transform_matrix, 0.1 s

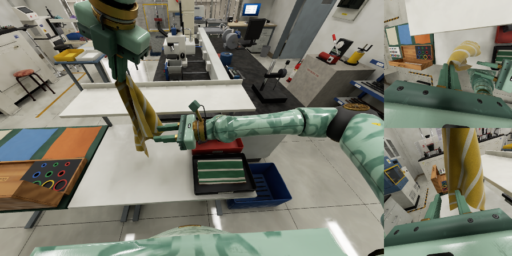R 388 89 359, 11 97 -20, 99 -11 -2, 34. L 431 160 540, 19 39 -90, -24 -87 -42, 3. Base. Head -3 48. Camera 112 -4 687, 67 -3 -74, -5 -100 0
right matrix: 0.037 0.993 0.108 0.388 0.193 -0.113 0.975 0.089 0.981 -0.016 -0.196 0.359; gripper: 0.034
left matrix: 0.953 -0.236 0.188 0.431 -0.293 -0.874 0.387 0.160 0.073 -0.424 -0.903 0.540; gripper: 0.003
base: 0.000 0.000 0.000
head: -0.051 0.836

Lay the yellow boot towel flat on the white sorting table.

right matrix: 0.038 0.994 0.106 0.390 0.185 -0.111 0.976 0.100 0.982 -0.017 -0.188 0.355; gripper: 0.031
left matrix: 0.953 -0.236 0.188 0.431 -0.293 -0.875 0.386 0.160 0.073 -0.423 -0.903 0.540; gripper: 0.006
head: -0.054 0.838
